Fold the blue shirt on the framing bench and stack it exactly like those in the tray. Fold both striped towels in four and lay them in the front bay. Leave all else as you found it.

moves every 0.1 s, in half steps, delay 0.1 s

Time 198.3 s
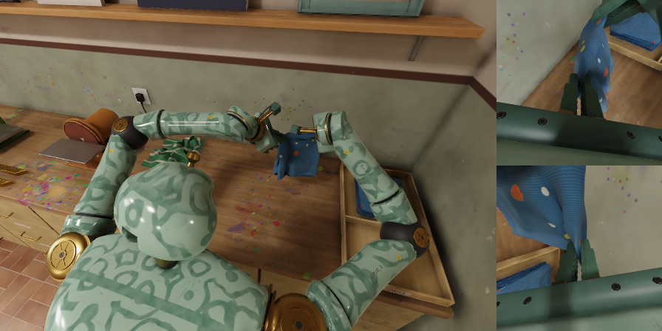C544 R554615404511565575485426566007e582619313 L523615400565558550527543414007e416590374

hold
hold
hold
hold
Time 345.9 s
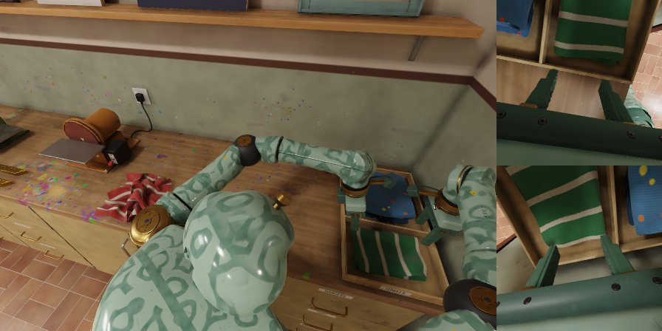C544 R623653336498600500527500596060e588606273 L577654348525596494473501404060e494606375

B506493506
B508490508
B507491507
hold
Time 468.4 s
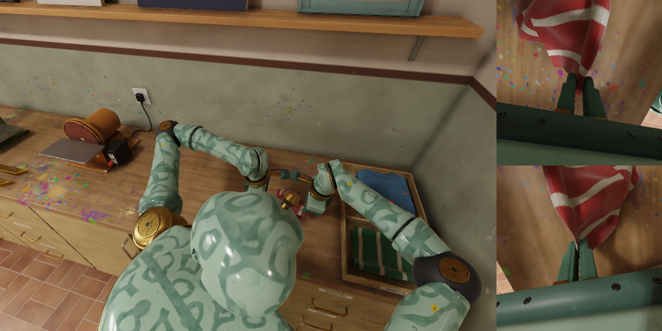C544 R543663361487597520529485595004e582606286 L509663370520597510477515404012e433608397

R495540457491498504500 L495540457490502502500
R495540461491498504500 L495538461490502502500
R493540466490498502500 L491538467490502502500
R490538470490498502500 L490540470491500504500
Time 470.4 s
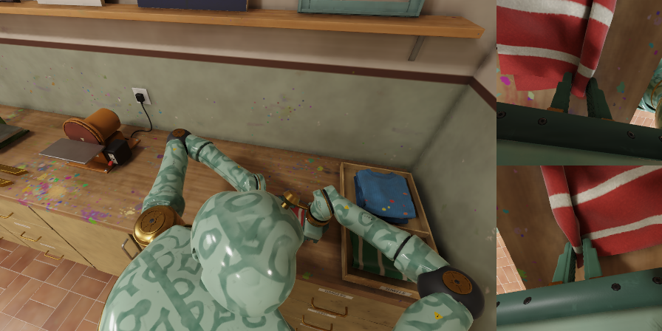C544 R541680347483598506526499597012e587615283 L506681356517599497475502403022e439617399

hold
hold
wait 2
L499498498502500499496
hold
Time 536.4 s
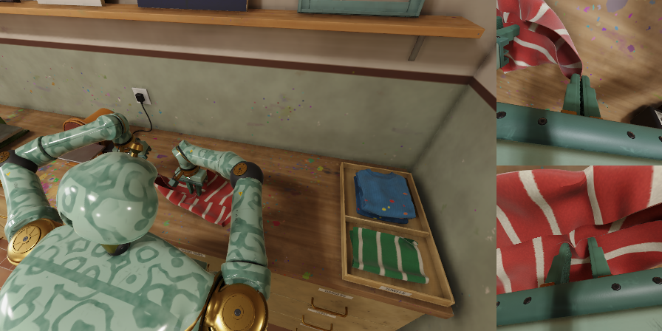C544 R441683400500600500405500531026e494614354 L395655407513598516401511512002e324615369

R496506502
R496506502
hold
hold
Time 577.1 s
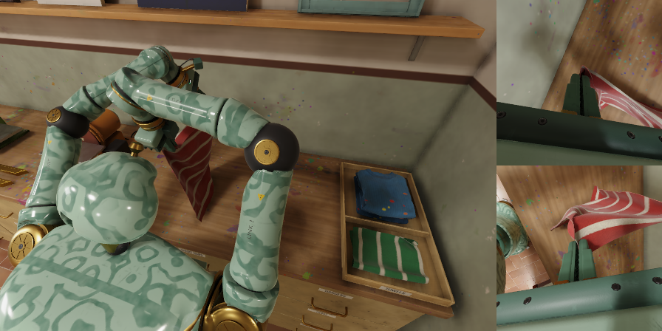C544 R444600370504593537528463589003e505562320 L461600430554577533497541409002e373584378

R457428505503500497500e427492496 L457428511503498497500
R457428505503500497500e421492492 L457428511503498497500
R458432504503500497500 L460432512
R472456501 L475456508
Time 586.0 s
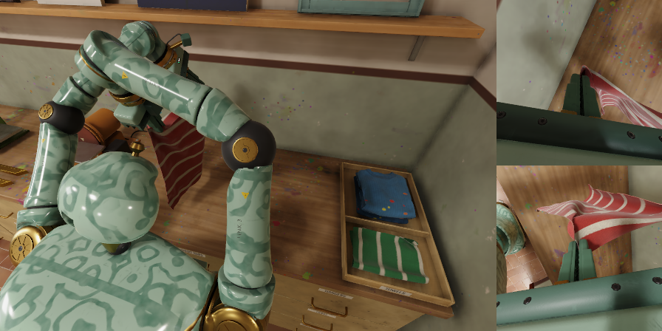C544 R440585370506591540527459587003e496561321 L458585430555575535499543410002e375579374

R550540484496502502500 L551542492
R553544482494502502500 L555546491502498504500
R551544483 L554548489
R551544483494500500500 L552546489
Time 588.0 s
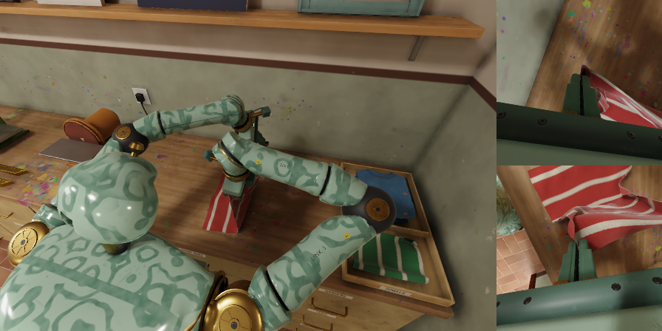C544 R492633357503595530528470591003e553592312 L509633417548581534494542410002e414596374

R531532487 L531532496
hold
R498502494
hold
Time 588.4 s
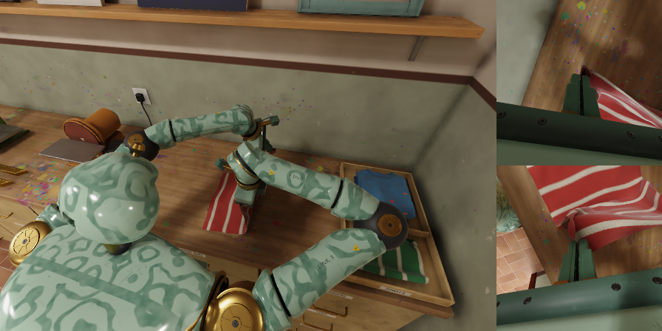C544 R497638356503596529528471592003e559598307 L515638416548581534494542410002e421600371

hold
hold
hold
hold
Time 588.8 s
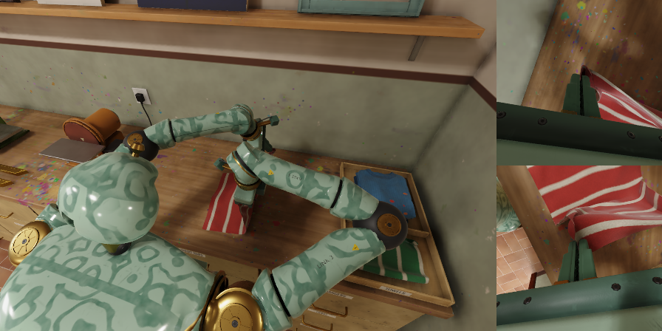C544 R497638356503596529528471592003e559598307 L514638416548581534494542410002e421600371

hold
hold
hold
hold
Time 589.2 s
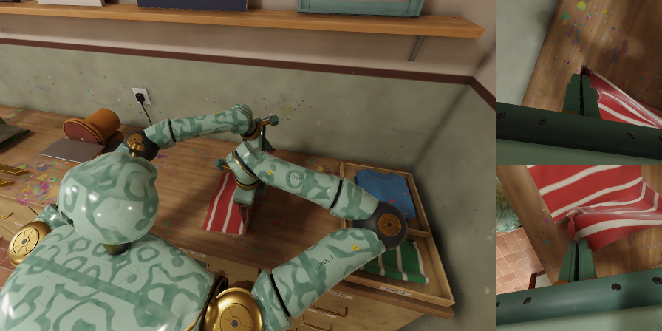C544 R497638356503596529528471592003e559598307 L514638416548581534494542410002e421600371

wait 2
L500500504503500501500
R501502497497500499500 L500500506509510505500
R506502498495502498500 L502500506516520508500
R506502498 L502500506520526511500
R506502498497502497500 L500498504520528511500
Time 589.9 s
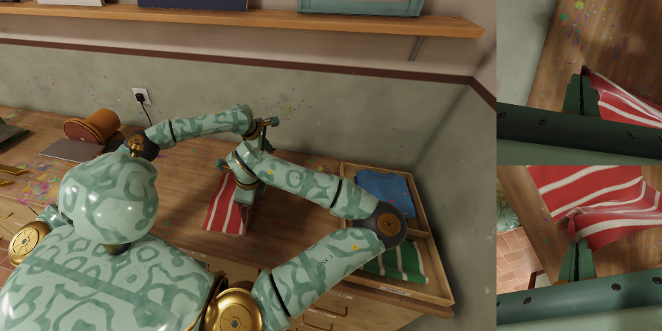C544 R498638356504596528528472592003e558598307 L515638416548581534485546412002e421600371

R506502498497502497500 L500498504520530511500
R506502498 L500500504520530511500
R506502498497502499500 L502500504520528511500
R507502497497502497500 L502500504520528511500
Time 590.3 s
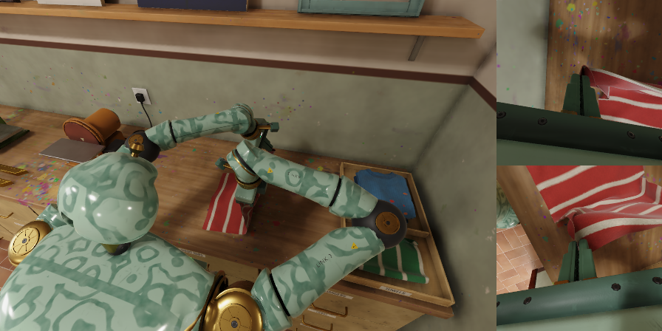C544 R499639356505596527528473592003e558597307 L515638416548581534464554424002e421602372

R506502498497502497500 L502500504520528511500
R506502498497502497500 L500500504520530511500
R506502500497502497500 L500500504520530511500e497498499
R506502500497502497500 L500500504520530511500
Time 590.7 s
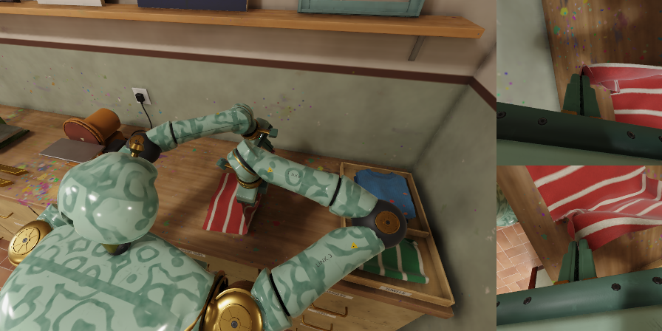C544 R500639356507596526529473592003e558597308 L515638416549580534445559441002e421603372

R506502498497502497500 L502498504522528511500
R506502498 L501502502520528511500
R506502500497502499500 L502500504520530511500
R506502500497502497500 L500500504520530511500
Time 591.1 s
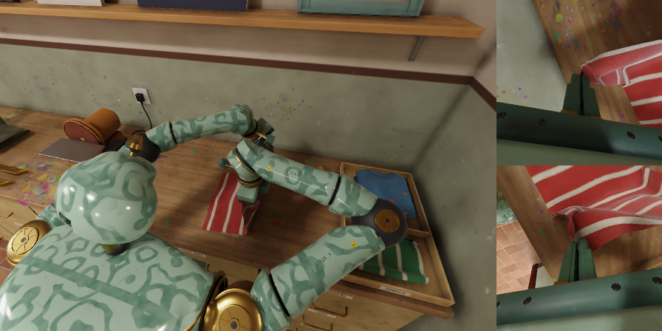C544 R501639356509597524529474592003e558596307 L515638416549580535430560461002e421603372

R506502500497502497500 L499500503520528511500
R506502500497502497500 L499500503520528511500
R508502499 L501500502520530511500
R506500500497502497500 L501500502520530511500
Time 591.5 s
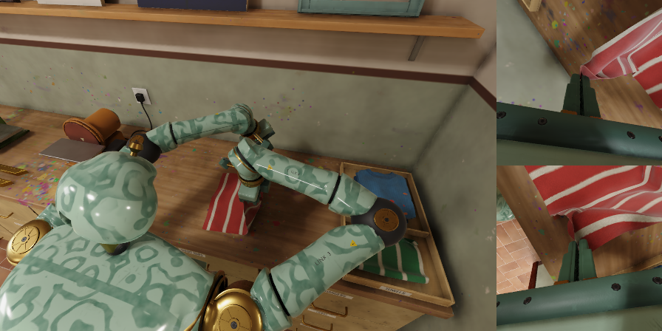C544 R502640357511597522530475592003e558596308 L515638417550579534420557485002e421604372

R506500498497504497500 L501500502520530511500
R504502498498502496500 L501498502521530513500
R504502498498502496500 L499498503521530513500
R506502498497502497500 L498500501522530512500
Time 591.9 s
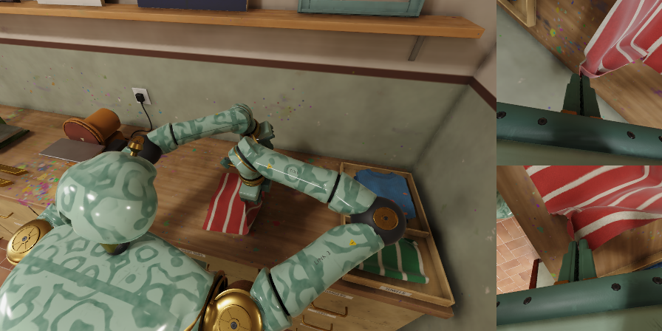C544 R504640357514597521530476592003e557595308 L516638417550579534414550510002e421605373

R504500498497502497500 L498500501522530511500
R504500498498502496500 L499498503520532511500
R504500498498502496500 L501498502520532511500
R504500498498502496500 L501500502521530513500e501498497
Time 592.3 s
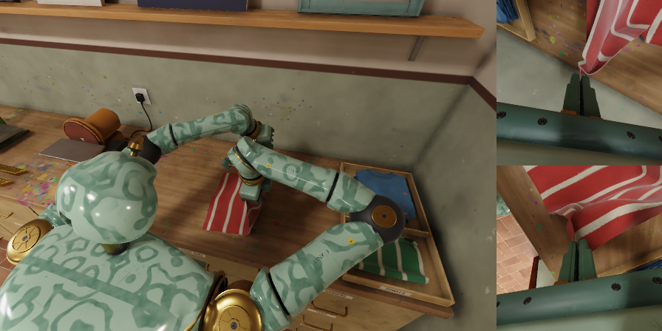C544 R504640357516597520531476592003e557594308 L515638417551579535415541533002e420606373

R504500500497502497500 L501500502522530512500
R504500500497502497500 L500498500522530511500
R504500498498502496500 L498498501520530511500
R504500498498502496500 L499498503520530511500
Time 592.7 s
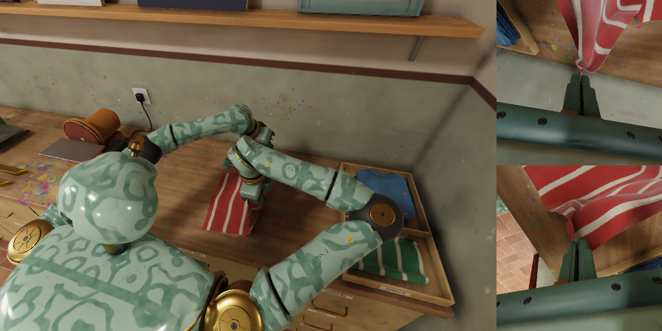C544 R506640357518597518532477592003e556594309 L516638418552578534423525559002e420606374

R504500498498502496500 L501498502522530512500
R504500498497502497500 L501498502522530512500
R503500497497502497500 L499500503522532512500
R505500496497502497500 L499500503520530511500
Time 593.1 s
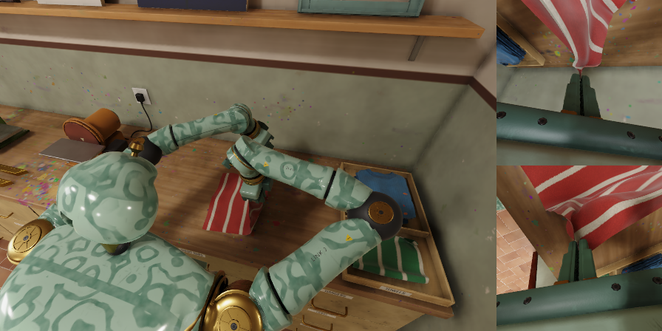C544 R507641357521596517532477592003e555593309 L516638418552578534437509577002e420607374

R506500498498502496500 L499498503522530511500
R504500498498504496500 L499498503522528511500
R501500497 L499498503514518507500
R500500496497502499500
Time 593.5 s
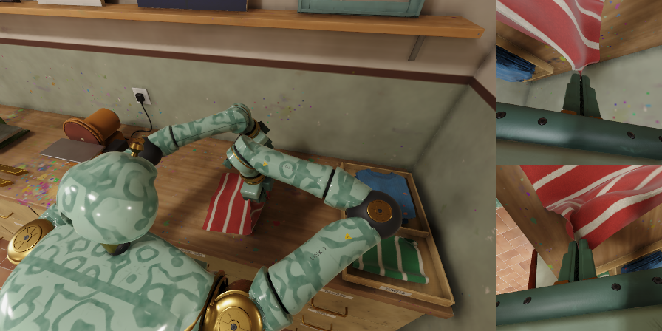C544 R508641358523596516533477592003e555592310 L516638418553578533455493589002e420608374

hold
hold
hold
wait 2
R485510500496500495500 L483512507501500497500
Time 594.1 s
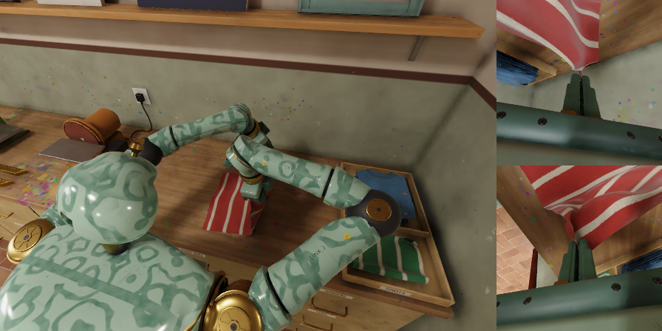C544 R508641357524596515533477592003e555592310 L516638418553578533458491590002e420608374

R473522502492500492500 L467524509498500494500e447508535
R464530506492502490500 L456532514494502492500e437514541
R463528504492502490500 L457532511492502492500e441516535
R467528503492502490500 L460532508495502493500
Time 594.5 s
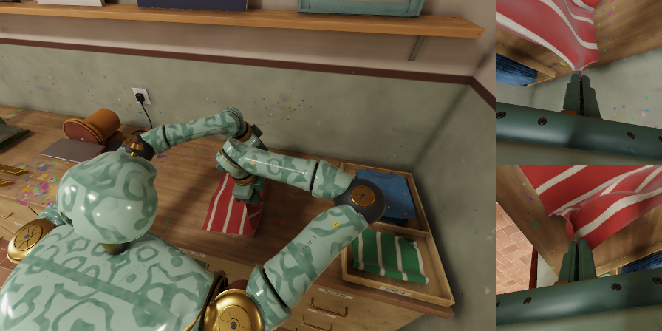C544 R503645359529595512532479592003e550592316 L510643419557577530459495591002e412610380

R467528503492502490500 L459530506495502493500
R465530504493502488500 L458532509495502493500
R465530504493500488500 L459532510494500492500
R467530503491500489500 L460532508492500492500
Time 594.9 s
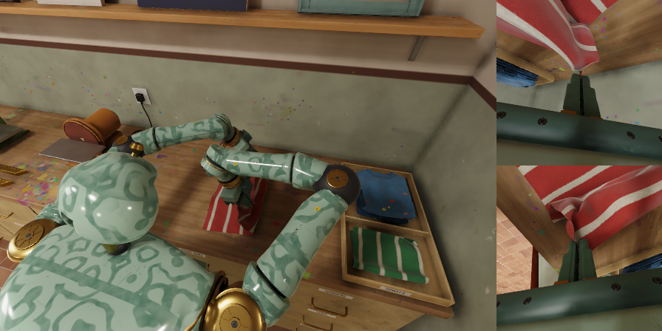C544 R497650360536593507531481593003e542591326 L503649420560576526461500592002e401614385

R466532501491502489500 L462532507493502494500
R466532501493502488500 L464534508495504493500
R466532501493502488500 L465534510495502493500
R466534501491502489500 L464532508494502492500
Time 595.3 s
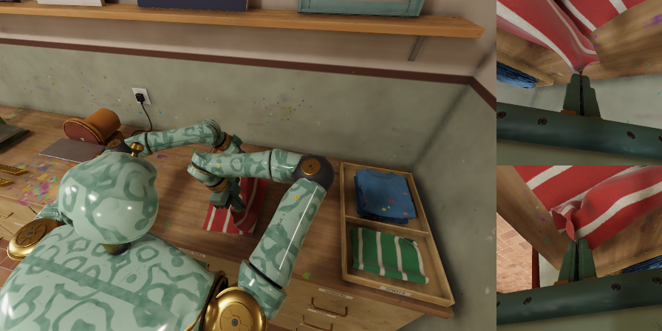C544 R490657361544590502530483594003e532592335 L495656421564574521463506593002e391621389

R466534501491502489500 L464532508494502492500
R466534501493502488500 L464532508494502492500
R466532501493502488500 L464532508495502493500
R468530500493502488500 L466530507493502494500
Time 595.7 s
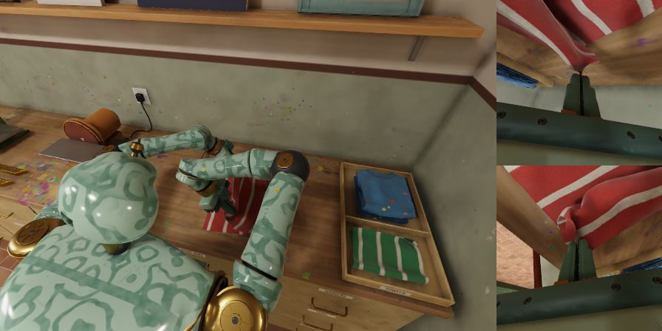C544 R482665363553585497529485595003e520595343 L487663423569570516465513593002e382628390

R470528501494502490500 L469530508491500495500e470520500
R470528501494502490500 L471528508492500497500
R470528501494502490500 L469528508494500496500
R470530500494500490500 L468528507492502497500
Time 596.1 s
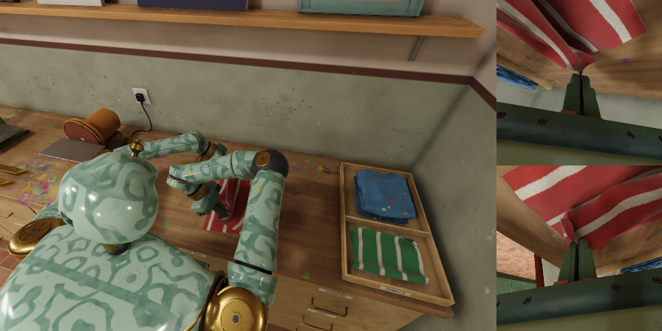C544 R476670364559580492529487595003e509599348 L481670424571569511467519593002e376632390

R472526501494500492500 L471526508492502497500
R482518499 L481516506495500498500
L493506503
hold
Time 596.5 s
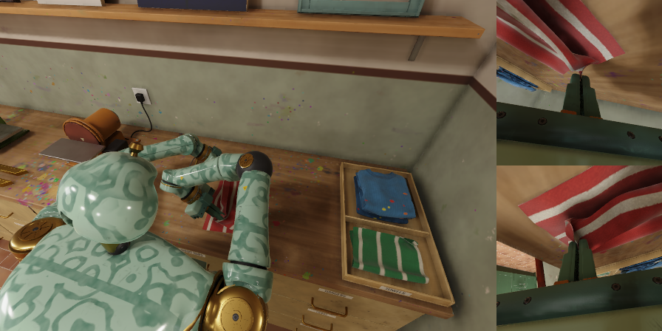C544 R472675364563577490528489595003e500602351 L476674425573568507469524592002e372637389

hold
hold
R515484494502500504500e530494494 L516482498503494501500
R534466493503500507500 L536464494503492503500
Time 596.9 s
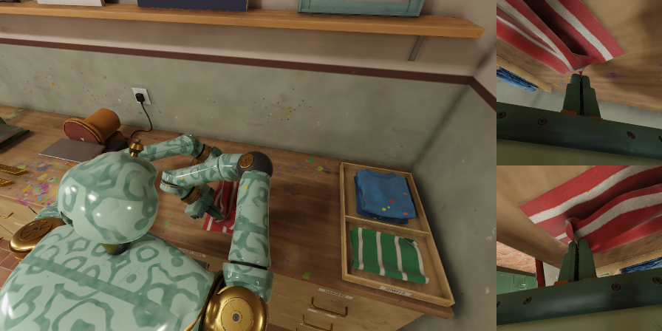C544 R472675364563577491528489595003e500602351 L476674425573568507469524592002e371637389

R546458490506500508500 L547454489502490506500
R545458488506500508500 L547456489503490507500
R542458491506500508500 L544456493502490506500
R542458491506500508500 L544456493502490506500
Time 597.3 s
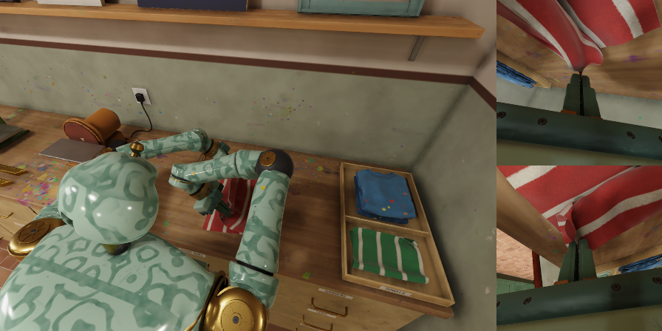C544 R481667363558581495528486595003e512597347 L486665423569571513462521590002e379630390

R541462490506498508500 L542458491504490505500
R537464491504500509500 L539460490504492505500
R536464492504500509500 L537462491504492505500e542460491
R534464493506500508500 L538462493504492505500
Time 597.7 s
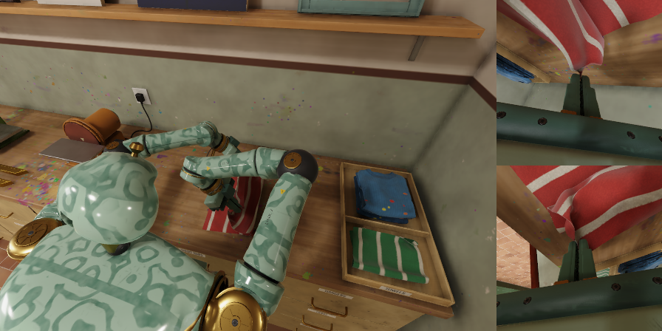C544 R489659362552585498529484595003e524592340 L494657421566573518457518588002e388623389

R535466490505500507500 L537462491506492504500
R535466490505500507500 L537462491506494504500
R534464493505500507500 L537462491506494504500
R534464493503500507500 L537462491504494505500
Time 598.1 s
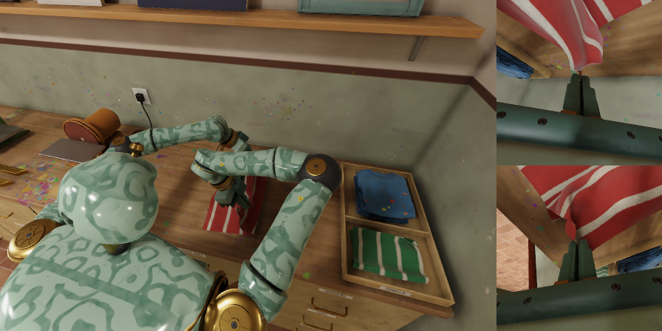C544 R496652360547588503529482594003e533588332 L502650420563574523452513587002e398616387

R534464493504500509500 L537462491504494505500
R536468492506498508500 L537466491505494502500
R537482491504500505500 L542480491505492502500
R539496490502500504500 L544494491504492500500
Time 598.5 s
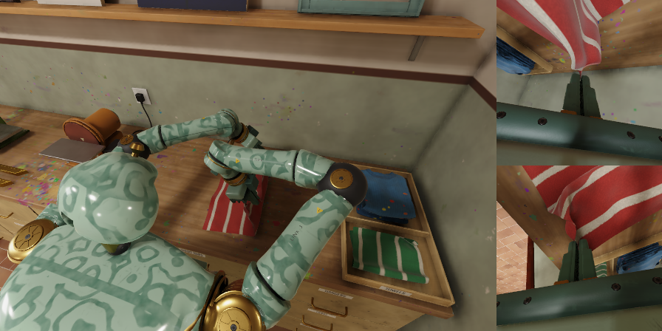C544 R503645359541591506529480594003e542586322 L510643418560575528448510585002e408611382

R542506491502500504500 L546504492504492498500
R536508492 L540506492
R508516494495502493500 L510514498498498494500
R478524500491502482500 L474524504493500488500e452512531
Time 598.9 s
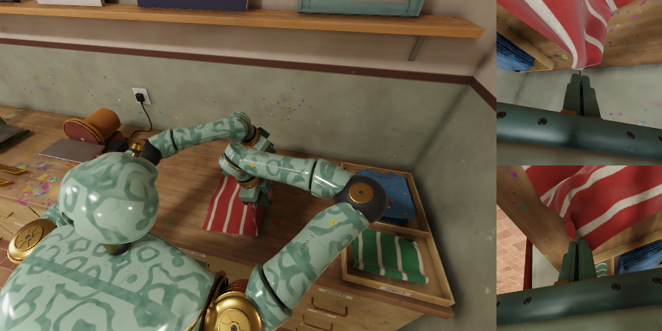C544 R511647357540592507530480593003e549588315 L519644417559575532444509583002e418611377

R458528509488502477500 L450532514489502485500
R457528507488502477500 L447532513489502485500
R463528504486502477500 L452532509489502485500
R462530503486502477500e429510564 L451532507489502485500
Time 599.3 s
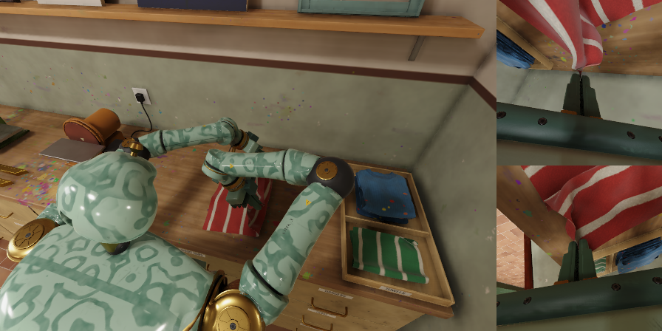C544 R505652359552585500528483594003e538586327 L511649419565571527446518582002e406615383

R457530505487502479500 L450534510488504486500
R457532505489502479500 L453534511488504486500
R458534504487504479500 L454536508489504483500
R459532506487504479500 L454536508489504483500
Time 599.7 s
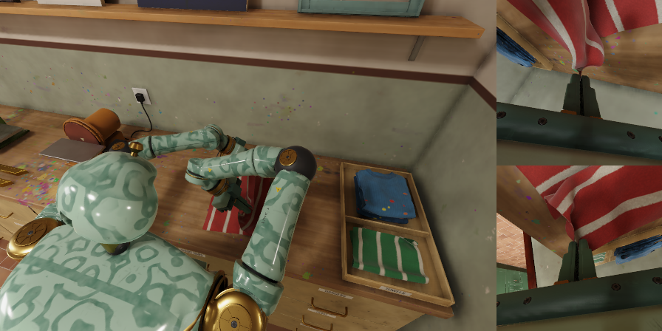C544 R496659360566574491527488595003e522589339 L501657420574565519451532581002e393623388

R457532507487504479500 L454536508487504484500
R457532507489502479500 L454536510487504484500
R458532504490502480500 L454534508489502483500
R461530505488502481500 L458532509489502485500e453544496
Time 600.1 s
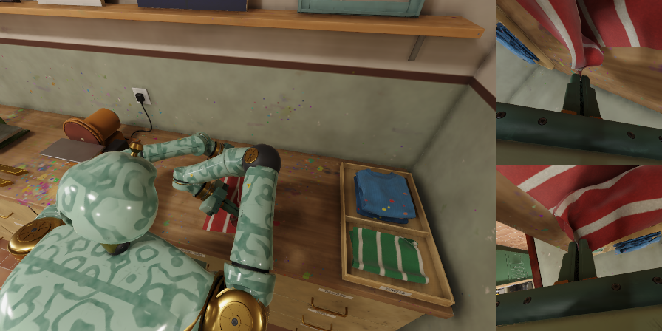C544 R487666362577562483528492596003e504594347 L492665422581557511458544579002e381634389

R475518502493502488500 L474520504494502490500
R489506500
hold
hold
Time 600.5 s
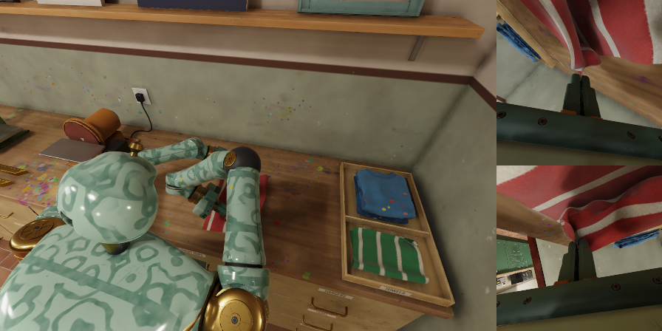C544 R482669362581555479529494596003e492598350 L487669423585553508461550578002e375640389

L498498501
hold
hold
hold
R487500501498502501500 L487502501498500501500
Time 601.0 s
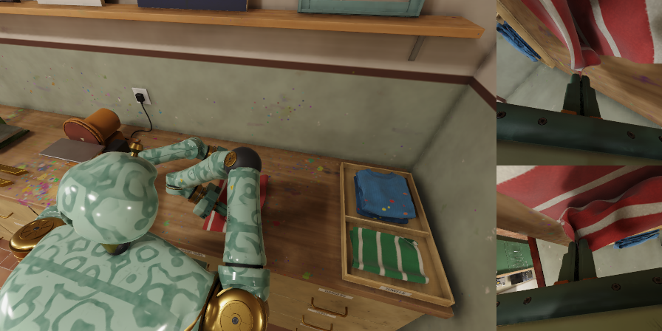C544 R482669362580556480529494596003e492598350 L487668423585553508461550578002e375640389

R476502504498504501500 L476504504
R469504504498504501500 L470504506496500500500
R469504504498504501500 L470504506
R469504504 L472506505497502499500
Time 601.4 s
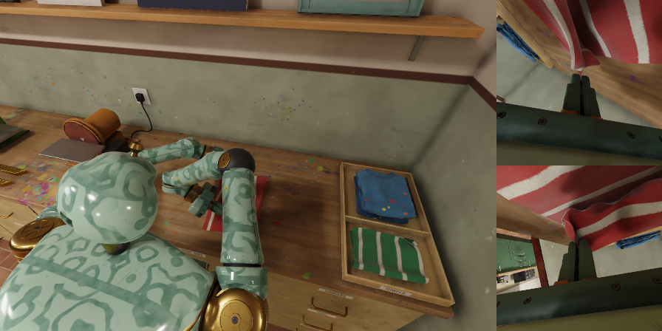C544 R478670363580556477531495595003e489599350 L482669424584553507461551576002e372641388

R469504504498502501500 L472506505498502501500
R469504504498502501500 L470504506496500502500
R471504503498504501500 L474504504496500502500
R481502501 L484504502
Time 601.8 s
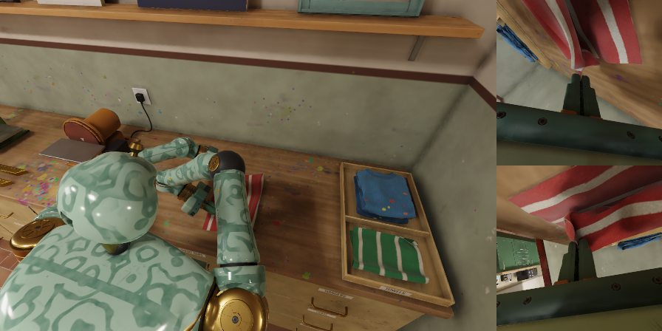C544 R471671364579556475533496594003e482601350 L476671425584554506461553575002e367643388

hold
L500498500
hold
R501500497
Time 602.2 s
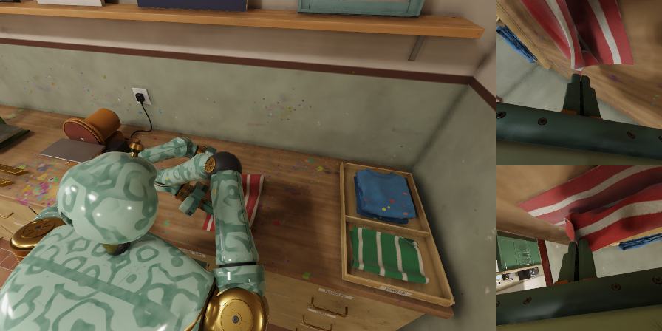C544 R470671365579556474533497594003e480602350 L475671425584554505461553575002e366643387

R511498495 L510498498501500497500
R521498493 L520496496
R527496493499500498500 L527496493502500499500e519492505
R529496492 L526494494504500498500
